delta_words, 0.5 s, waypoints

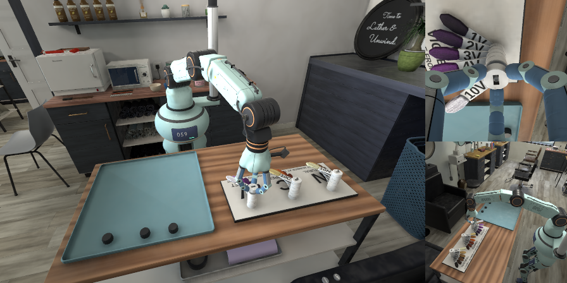R 112 466 465, 0 100 0, -33 0 -94, 24, tips 0 -21 146, 18 10 146, -16 10 146. Base. Camera 567, -2 53 85, 100 3 0

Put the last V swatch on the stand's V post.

R down 8 cw 1 close 6t500499500i501500500m499501500 B500500500
